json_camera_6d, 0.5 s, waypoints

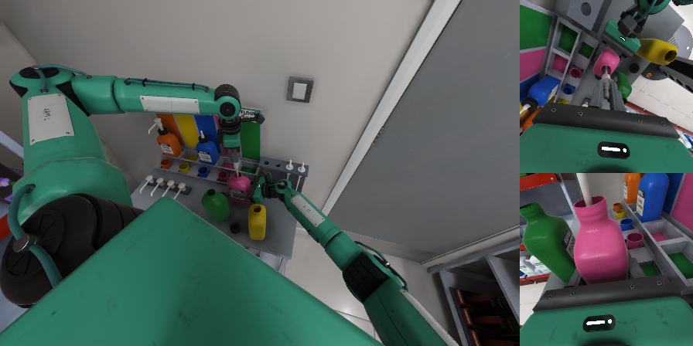R -92 68 794, -91 -1 41, 29 -73 62, 62. L -87 -57 645, 0 65 76, 8 76 -65, 13. Base. Camera 739, 0 -65 -76
{"right": {"position": [-0.092, 0.068, 0.794], "rotation": [-0.288, -0.687, -0.668, 0.287, -0.727, 0.624], "gripper": 0.062}, "left": {"position": [-0.087, -0.057, 0.645], "rotation": [0.997, -0.062, 0.046, 0.077, 0.757, -0.649], "gripper": 0.013}, "base": [0.000, 0.000, 0.000]}

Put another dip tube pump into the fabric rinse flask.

{"right": {"position": [-0.092, 0.068, 0.794], "rotation": [-0.287, -0.686, -0.668, 0.287, -0.727, 0.623], "gripper": 0.057}, "left": {"position": [-0.088, -0.006, 0.705], "rotation": [0.997, -0.063, 0.045, 0.077, 0.758, -0.648], "gripper": 0.009}, "base": [0.000, 0.000, 0.000]}
